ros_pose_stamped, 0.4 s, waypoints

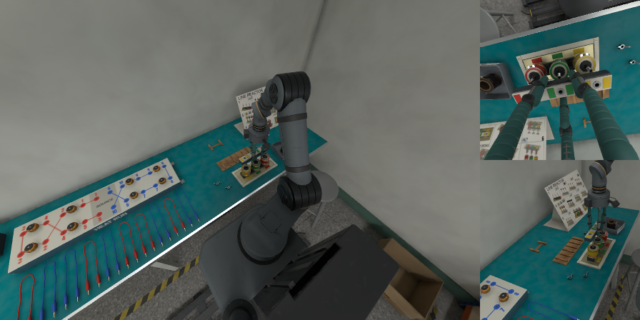R 421 -280 137, 1 0 -100, -50 86 -1, 52. Camera 3 125 828, 50 -35 -79, -58 -82 0
pose: {position: {x: 0.4212, y: -0.2803, z: 0.1371}, orientation: {x: -0.260, y: 0.966, z: -0.003, w: 0.003}}
gripper: {position: 0.0519}

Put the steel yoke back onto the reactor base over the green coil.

pose: {position: {x: 0.4024, y: -0.2794, z: 0.1347}, orientation: {x: -0.259, y: 0.966, z: -0.002, w: 0.005}}
gripper: {position: 0.0430}
